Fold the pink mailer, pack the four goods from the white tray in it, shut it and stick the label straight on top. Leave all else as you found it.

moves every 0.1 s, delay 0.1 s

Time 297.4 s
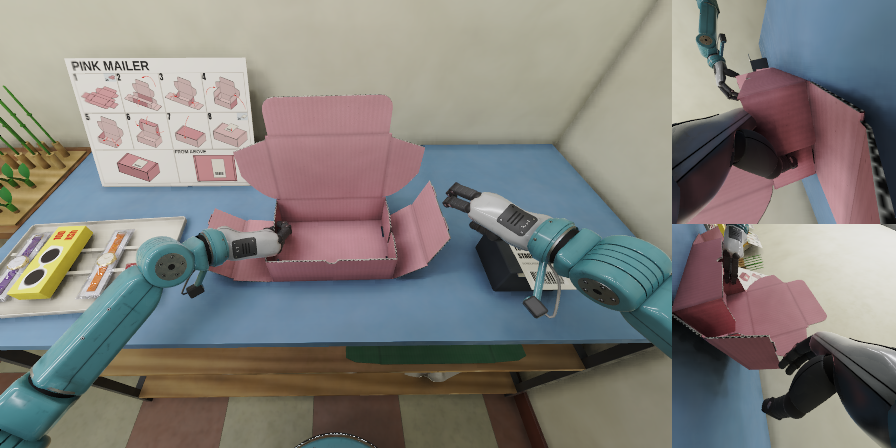C549 R556595337495570571426449544050t515514625i521579626m504579626e620582236 L465616344515551585401508512000t516460624i522449625m504448625e398602248 E500550

Re497504499
Re490513497
Re483522495
Re478527494 Lm501510495
Re474529495
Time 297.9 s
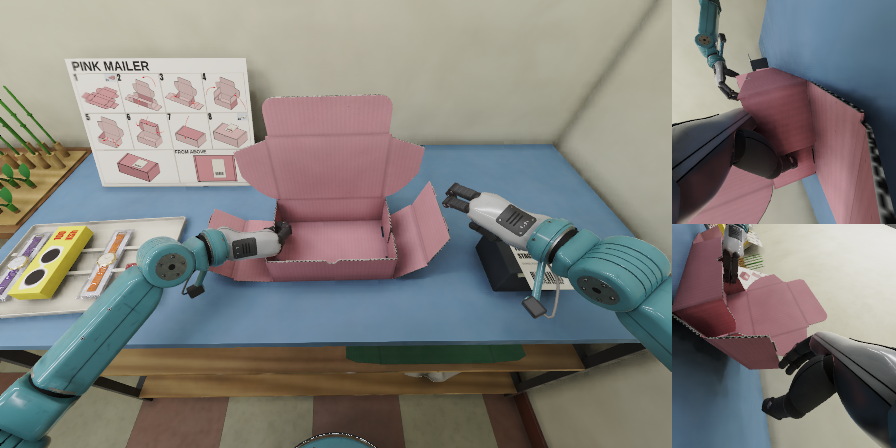C549 R556596337495570571426450545050t515514625i521579626m504579626e616588235 L465616344515551585401508512000t516460624i522449625m504448625e398602248 E500550

Re469529496
Re465529497
Re462528499
R500500501e459526501
Re456524504
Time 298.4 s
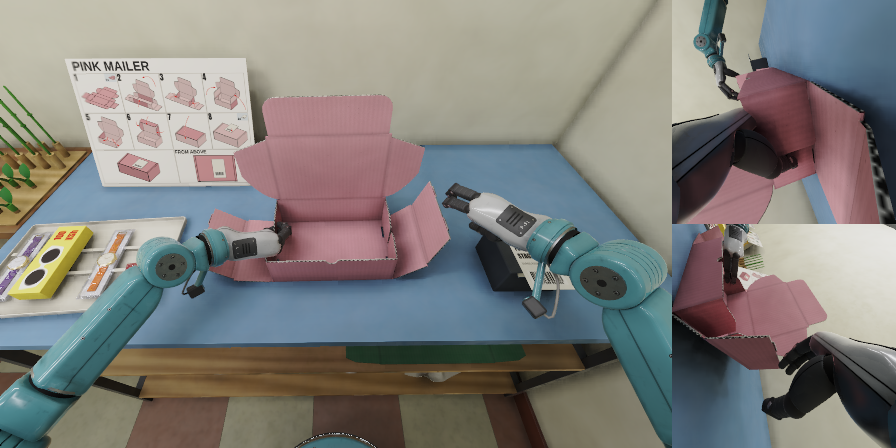C549 R556596337495570571426450544050t515514625i521579626m504579626e599603233 L465616344515551585401508512000t516460624i522449625m505448625e398602248 E500550

Re454521506
Re458516507
hold
Re491503502
hold
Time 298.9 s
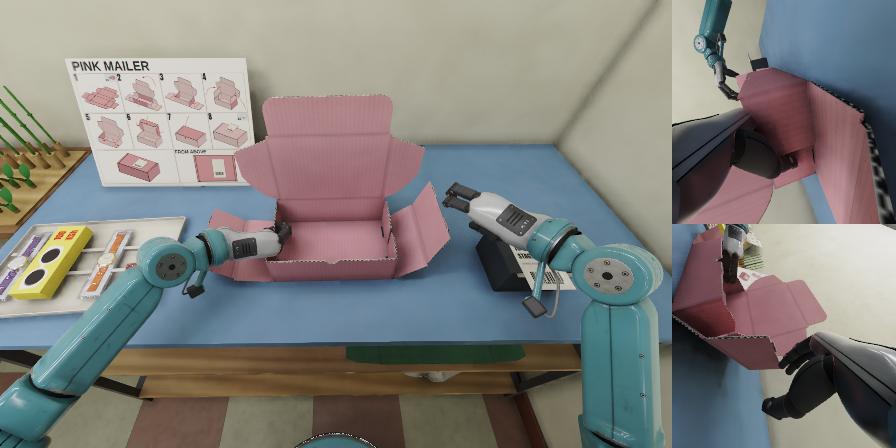C549 R556595337495570571426449544050t515514625i521579626m504579626e579612235 L465616344515551585401508512000t516460624i522449625m505448625e398602248 E500550

hold
R502511500502500502500
R502521500503500505500
R494524501504499508500
R483521502506498509500e493502484
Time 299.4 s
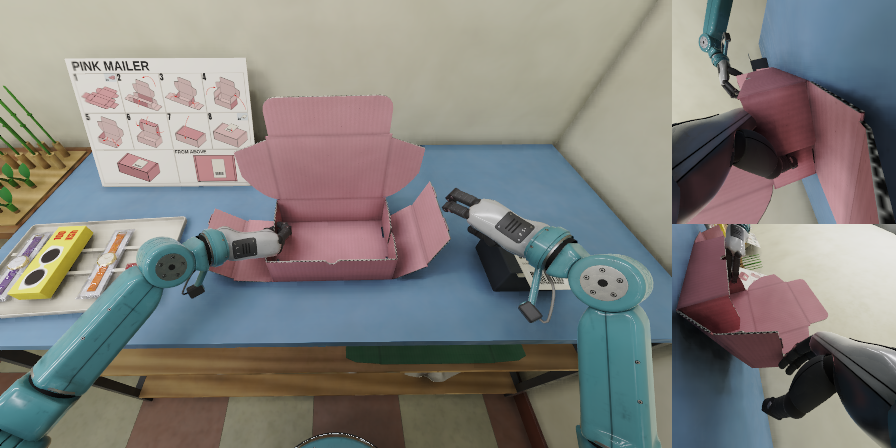C549 R556600337493568573428446543050t515514625i521579626m504579626e577613231 L465616344515551585401508512000t516460624i522449625m505448625e398602248 E500550

R475519503507495511500e501500488
R472516504506492512500
R473509505504490508500
R474503506503488503500i501500500
R477500505502488500500
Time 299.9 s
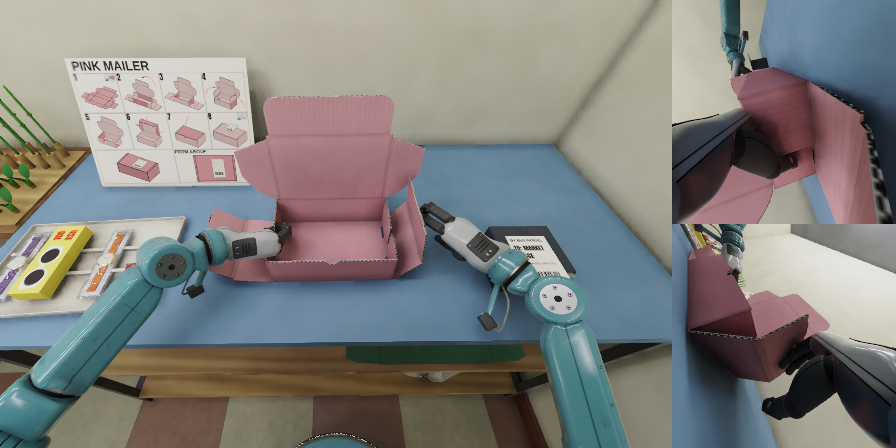C549 R543608339473557577435430529050t515514625i520579626m504579626e576613228 L465616344515551585401508512000t516460624i522449625m505448625e398602248 E500550

R479499504501490499500
R478499504501491499500
R478499504501491499500i501500500
R478503503500491498500i500500499
R478507503499491496500
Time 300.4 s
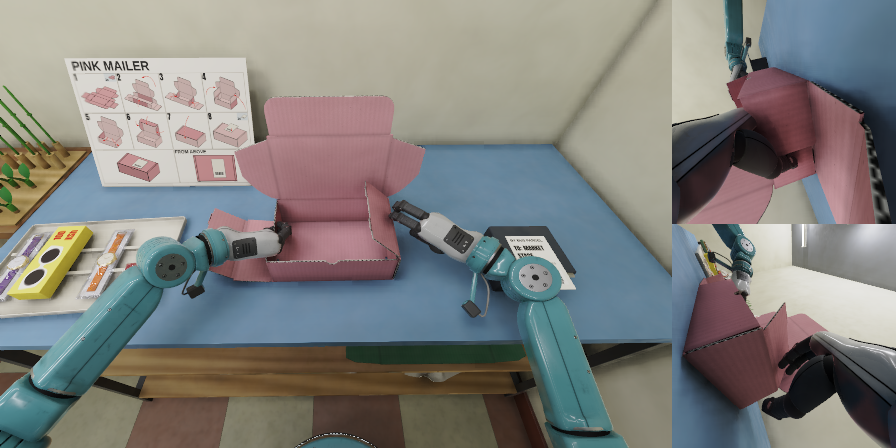C549 R531607341459555573431429514050t515514625i521579626m504579626e576613236 L465616344514551585401508512000t516460624i522449625m505448625e398602248 E500550

R481510503498491491500
R486510503497491486500
R491510503496492483500i501500500
R493511503495493482500
R494511503494494482500
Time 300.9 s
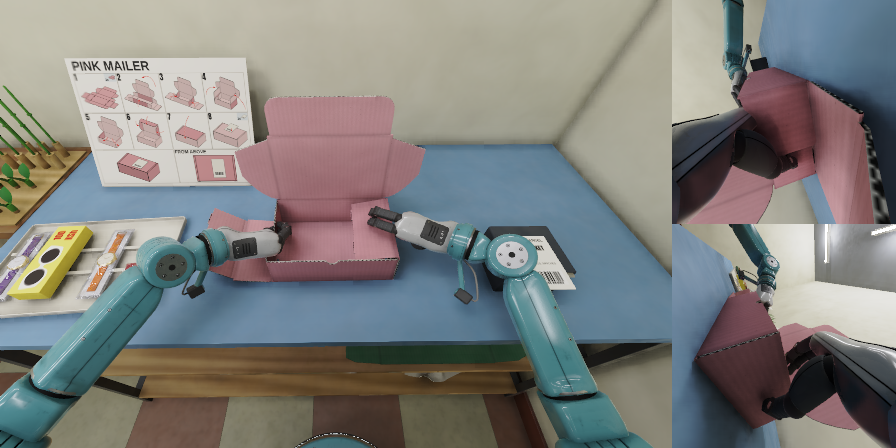C549 R522611342459566563417444505051t515514625i521580625m504579626e579610247 L465616344514551585401508512000t516460624i522449625m505448625e398602248 E500550

R496509502494495484500i501498501
R498505502496497490500
R499503501
Ri500497500
hold
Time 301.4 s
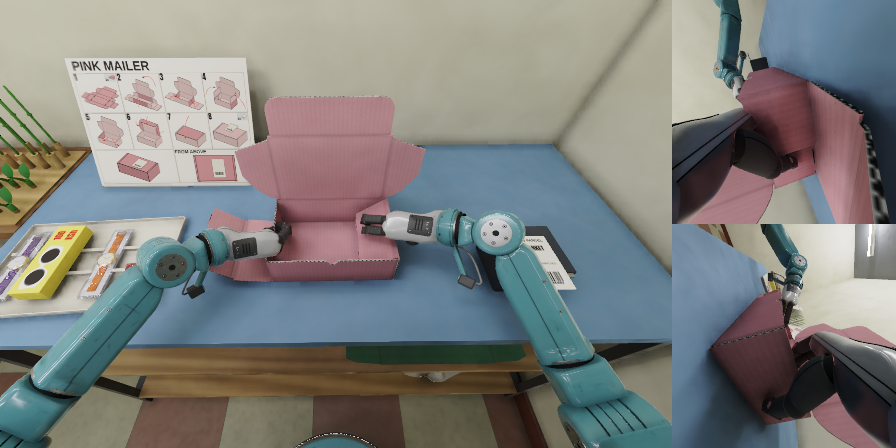C549 R521615342471578555407464502051t515514625i522581626m504579626e582606255 L465616344514551585401508512000t516460624i522449625m505448625e398602248 E500550

R500501501500500499500t500503500i500499500m500496500
R499502501500499493500t500505500i499500500m500494500
R499504501500498488500t500505500m500494500
R500504501499499488500t500505500m500499500
R501504501499499491500t500504500
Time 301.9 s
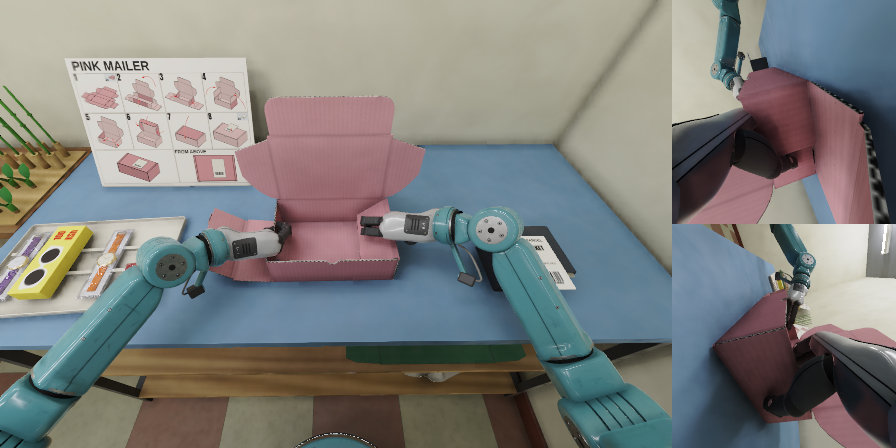C549 R521616342477580555404473500045t515518625i521581626m504575626e583605258 L465616344514551585401508512000t516460624i522449625m505448625e398602248 E500550

R501504501501499493500t500504500i501500500e498499503
R502504500501499494500t500505500
R502503500501499495500t500505500
R502504501501499495500t500505500
R501504501501499496500t500505500
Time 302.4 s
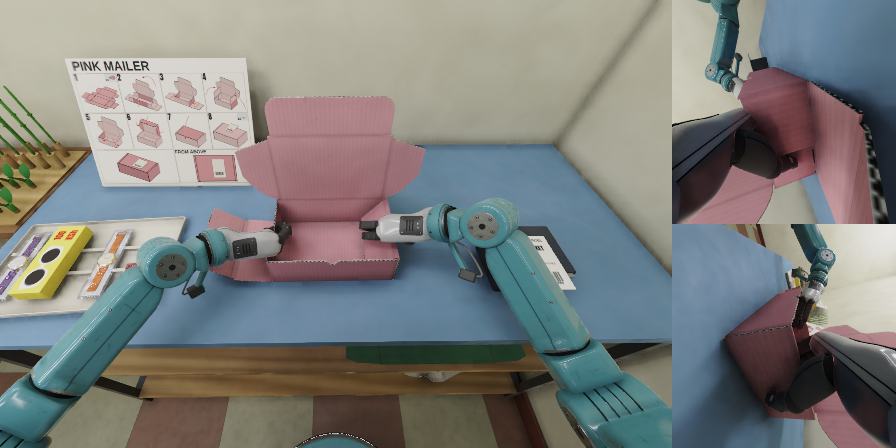C549 R522618342487582556401485499040t515524625i521582626m503576626e583604260 L465616344514551585401508512000t516460624i522449625m505448625e398602248 E500550

R502504500502498496500t500505500
R502504500t501510497i500493499m501495498
R502503500501498499500t502520493i499485498m501491497
R501502500t503527489i499479496m501487496
Rt503524490i499484497
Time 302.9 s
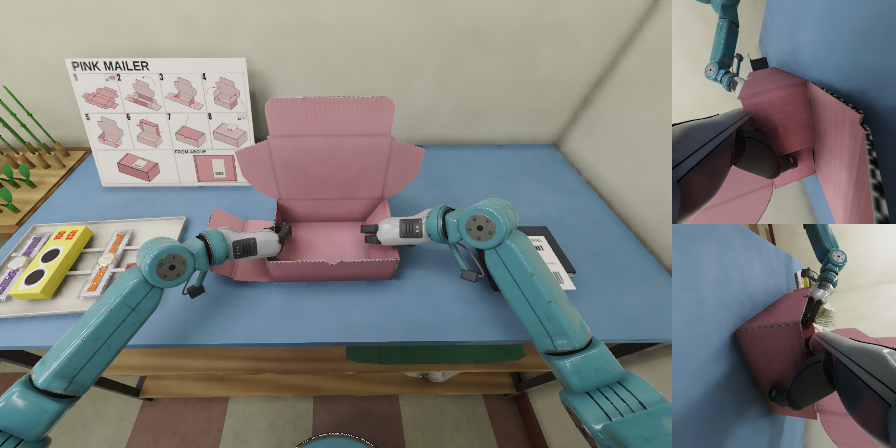C549 R523619342490581558400491496027t515532623i521576625m504573624e584604260 L465616344514551585401508512000t516460624i522449625m505448625e398602248 E500550

Rt504524490i500486497m500490498
hold
Rm500492498
R498500500501499501500
R499503500503496503500t504525490
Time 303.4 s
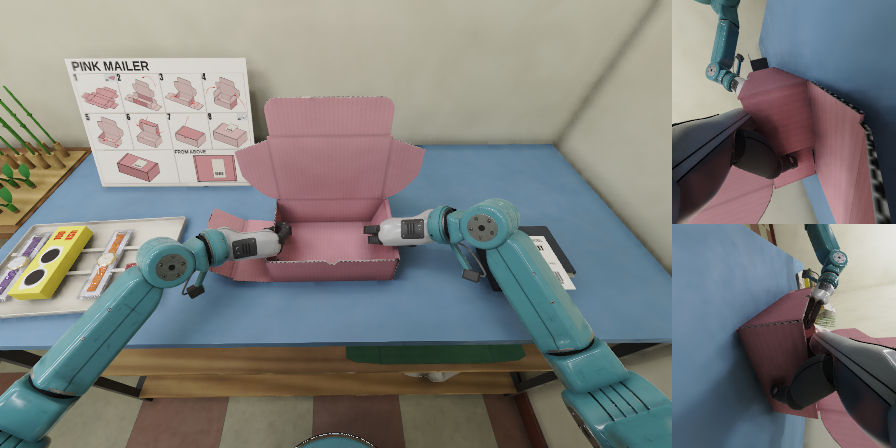C549 R524620342490581558400491495019t515535623i521570624m504568624e584603260 L465616344514551585401508512000t516460624i522449625m505448625e398602248 E500550

R501506501504493505500
R501508501503494504500
R500510500
R499511500t504522490i500486496m500491497
R498513500
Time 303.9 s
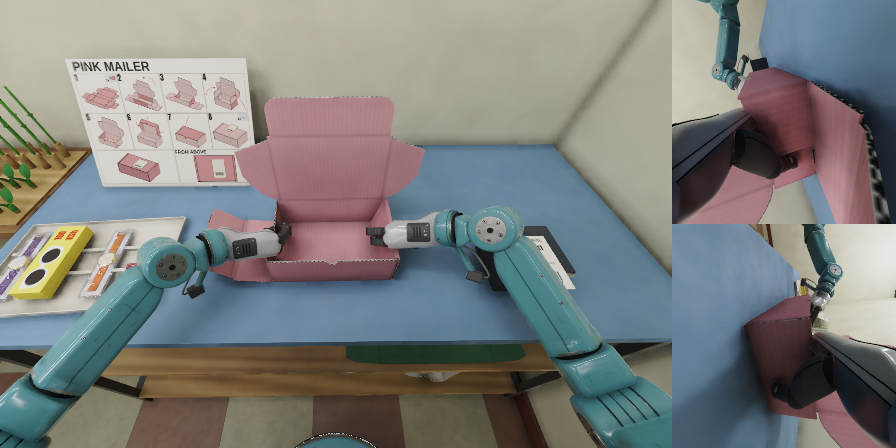C549 R524620343482577561402486487018t515537622i521572625m504569625e586604258 L465617345514551585401508512000t516460624i522449625m505448625e398602248 E500550

R497513500499502497500
R497513500498504494500
R496514500498505492500
R496515501498505492500
R497515501498503494500
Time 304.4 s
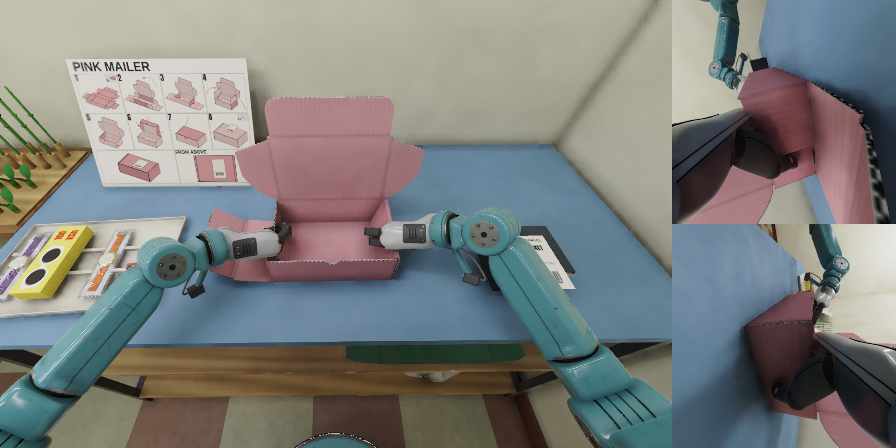C549 R524620343489577563401492493018t514536622i520571624m503568624e585604258 L465617345514551585401508512000t516460624i522449625m505448625e398602248 E500550

hold
hold
R499508501498499499500
R500503501498498500500
R501502501498495505500
